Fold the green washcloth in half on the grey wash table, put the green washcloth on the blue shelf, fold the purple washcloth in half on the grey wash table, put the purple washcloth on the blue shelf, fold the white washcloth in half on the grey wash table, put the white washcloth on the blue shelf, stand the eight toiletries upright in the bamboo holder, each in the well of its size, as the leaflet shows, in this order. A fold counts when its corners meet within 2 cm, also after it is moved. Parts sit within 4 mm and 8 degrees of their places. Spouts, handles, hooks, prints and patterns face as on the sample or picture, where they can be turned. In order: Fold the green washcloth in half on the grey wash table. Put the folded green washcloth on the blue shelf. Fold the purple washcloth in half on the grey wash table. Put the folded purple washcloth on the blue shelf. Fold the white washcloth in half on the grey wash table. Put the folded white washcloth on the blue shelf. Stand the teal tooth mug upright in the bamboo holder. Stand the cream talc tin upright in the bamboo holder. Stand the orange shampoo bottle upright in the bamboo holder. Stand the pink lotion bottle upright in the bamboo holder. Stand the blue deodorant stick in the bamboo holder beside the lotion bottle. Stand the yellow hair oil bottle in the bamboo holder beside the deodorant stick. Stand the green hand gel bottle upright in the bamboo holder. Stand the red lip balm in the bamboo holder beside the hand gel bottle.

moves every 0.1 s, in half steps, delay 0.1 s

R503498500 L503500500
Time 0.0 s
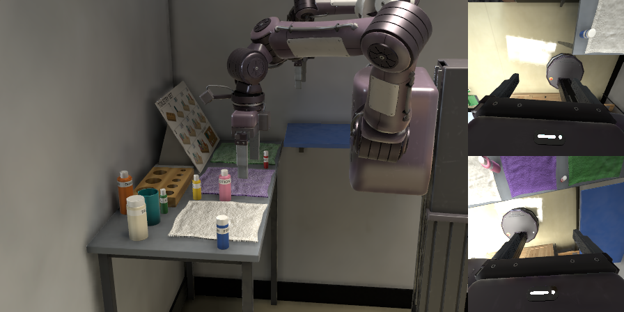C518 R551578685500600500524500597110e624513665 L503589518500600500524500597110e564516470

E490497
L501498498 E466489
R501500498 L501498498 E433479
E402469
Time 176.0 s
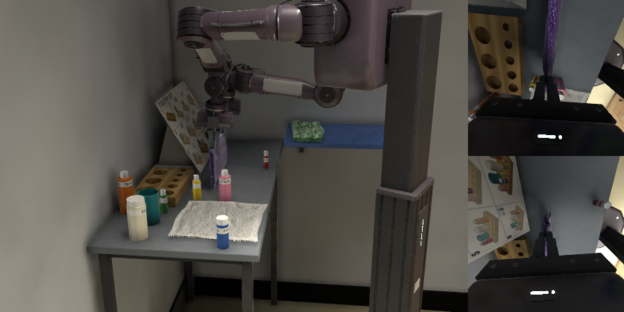C518 R486627712491600501599509485004e576583682 L478627664492600501599508485004e474521599

R504502501 L503502500
R507506500 L506506499
R511510498 L511510498
R514514498 L515514496
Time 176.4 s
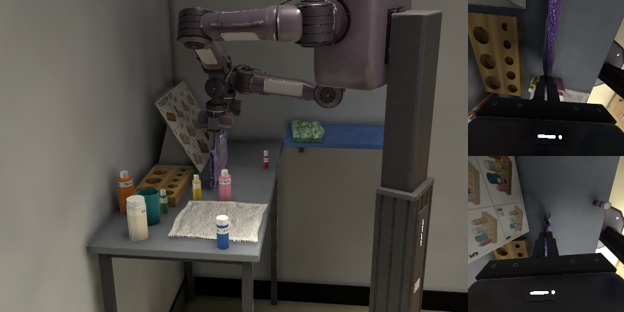C518 R486628712491600501599509485004e576584682 L479628664492600501599508485004e474522600

R517518497 L518518496
R520520497 L520520497
R520520497 L520522497
R521520498 L520522497e505510514
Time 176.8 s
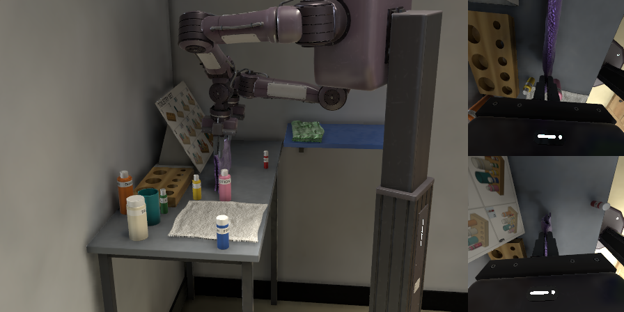C518 R490633711491600501599509485004e579585680 L482632663492600501599508485004e474524600

R524522498 L522522496
R528526495 L528524495
R531526495500500500500 L531526495
R534528495 L534528495500500500500
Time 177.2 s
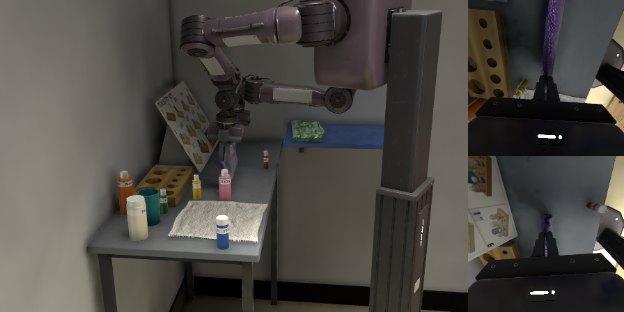C518 R495639710491600501599509485004e585588678 L488639663492600501599508485004e475528603

R534528495500500497500 L534528495
R532528496 L532528493501500498500
R531526495 L531526495500500497500
R529526494 L531526495
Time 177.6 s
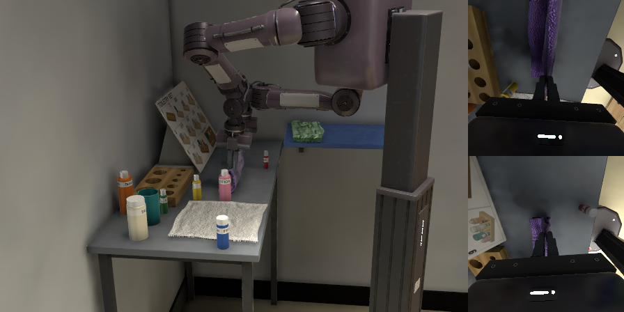C518 R502645709493600501599507485004e591590676 L495645662493600501599507485004e477533605

R531524495501500498500 L531526495
R534526495500500497500 L532526493501500498500
R534528495 L532526493
R531528495500500497500 L534526495500500497500e511518515
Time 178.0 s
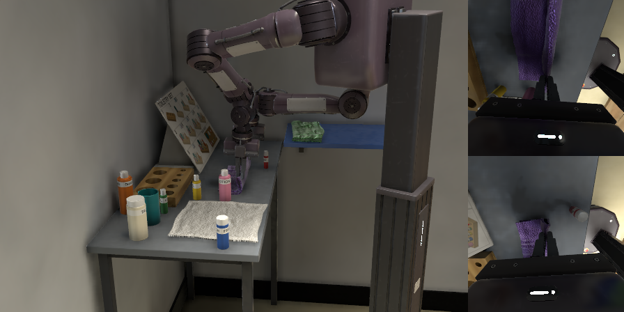C518 R509651708494600501599506485004e596592674 L502651660494600501599506485004e478538606

R531526495 L531526495
R530524497 L528524495
R528520495 L526522494501500498500
R524516495501500498500 L522516496
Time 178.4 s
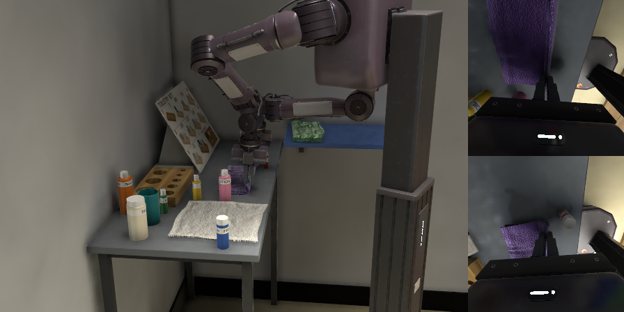C518 R514656707495600501599505485004e599593672 L507656660495600501599505485004e480541608

R515512496 L517512497498500499500
R510508497 L510506497
R506504499498500499500 L506502499
L504500498
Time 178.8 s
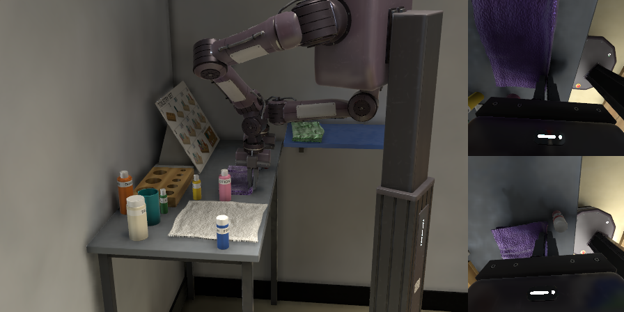C518 R517659707496600501599504485004e602593671 L510659659496600500599504485004e482543609

hold
R504500498
hold
R503500500500500500510 L503500500500500500510
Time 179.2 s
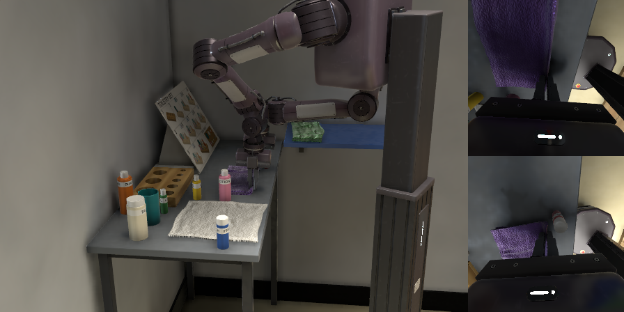C518 R517659707496600500599504485004e602593671 L510659659496600500599504485004e482544609

R503498500500500500504 L503500500500500500504
R501498498500500500512 L501500498501500498512
R500500500
R497498500500500500515 L500498500500500500525
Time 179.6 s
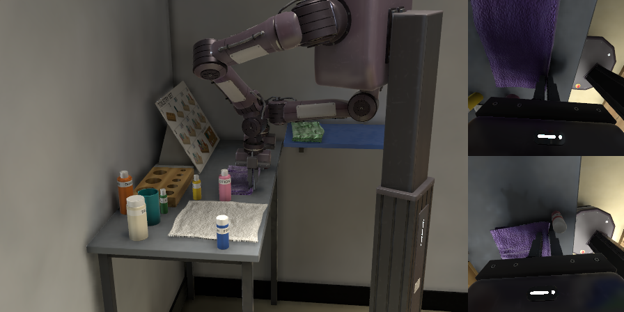C518 R517659707496600500599504485007e602593671 L510659659497600501599503485014e481544609

hold
R500498497500500500522 L499498502500500500536
R499500494 L499500502
R499498494500500500508 L499500502500500500516
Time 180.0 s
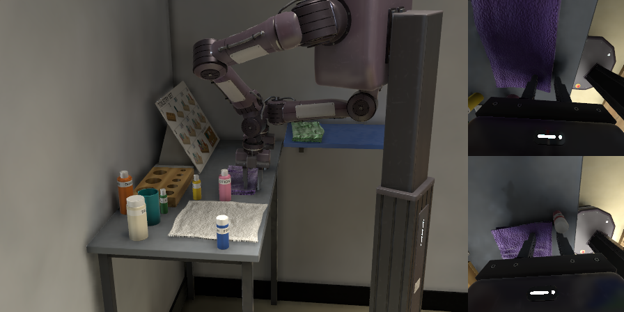C518 R517659707496600500599504485043e601593671 L510659660497600500599503485041e481544609

R499498494
L500498500
hold
hold
hold
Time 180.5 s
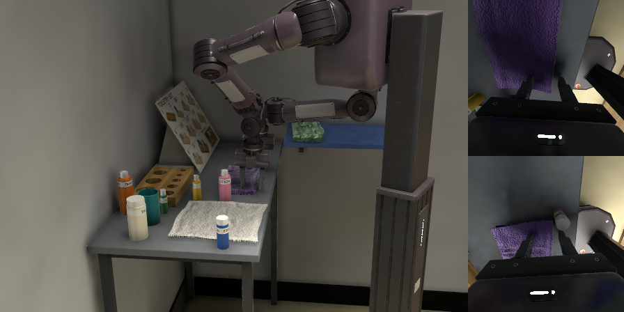C518 R516659706496600500599504485050e601593671 L509659660497600500599503485050e482544609

hold
hold
hold
L501500498
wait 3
R501500498 L501500498
R501502498 L501502498
R501504498 L501504498
R503504500 L500504500
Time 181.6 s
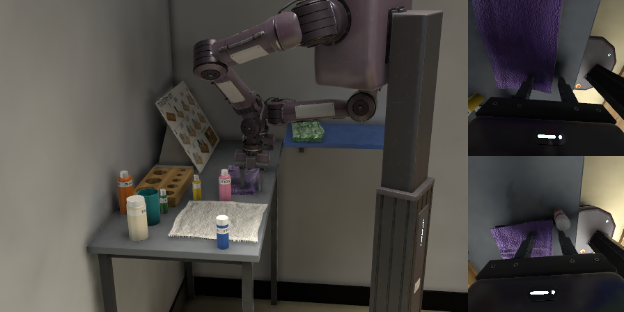C518 R516660706496600500599504485050e601593671 L509660660497600500599503485050e482544609

R503504500 L500504500
hold
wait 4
R501500498500500500496 L501500498500500500497
R502500497 L502500497
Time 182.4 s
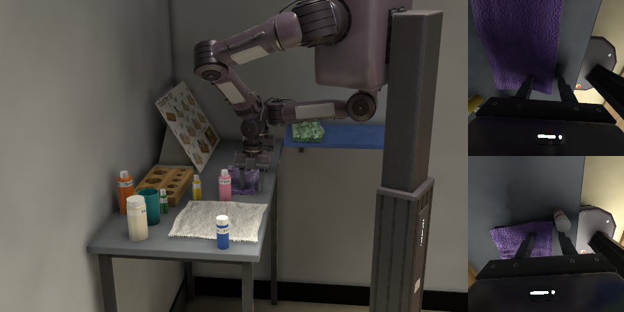C518 R516660706496600500599504485050e601593671 L509660660497600500599503485050e482544609

R505500496501500498492 L504500495500500500494
R506500495 L506500492
R506500495500500500496
R508500496 L505500494
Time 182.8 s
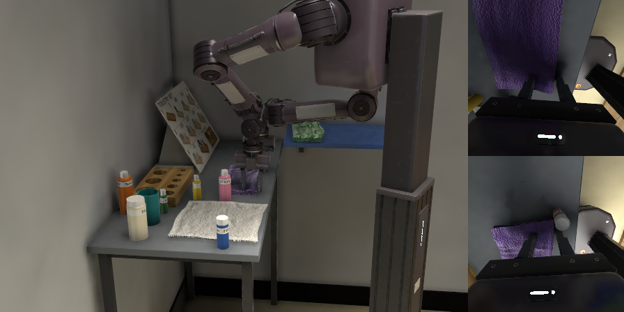C518 R517660705496600501599504485039e602593671 L509660659496600500599504485044e482544609

R508500496
hold
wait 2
R504500498500500500496 L503500500500500500496
R505500496500500500492 L504500498
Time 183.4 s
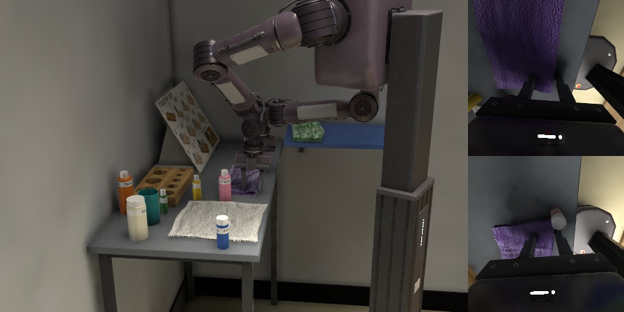C518 R517660705496600501599504485039e602593670 L509660659496600500599504485044e482544609

R506500495
R506500495 L504500498
hold
L504500498
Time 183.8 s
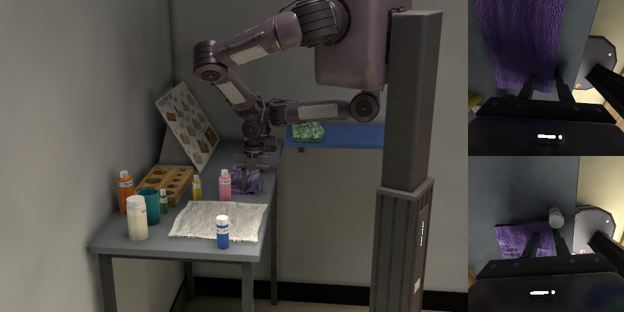C518 R518660704496600501599504485032e603593670 L510661659496600500599504485040e482544609

hold
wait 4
R503496500 L501496498
R503490500500500500500 L501492498500500503500
R503488500500500503500 L503488500
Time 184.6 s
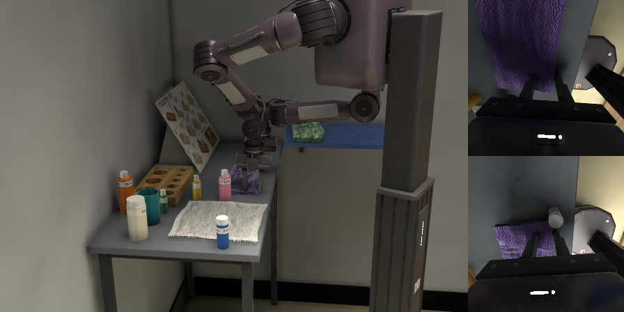C518 R518660704496600501599504485031e604594670 L510660658496600501599504485040e482544608

R502488501501500506497 L504486501500500503492
R502486504501500506497 L506486499501500506500
R504486505501500506500 L508488499501500508488e502492511
R506490505501500506500 L507490500e503494512
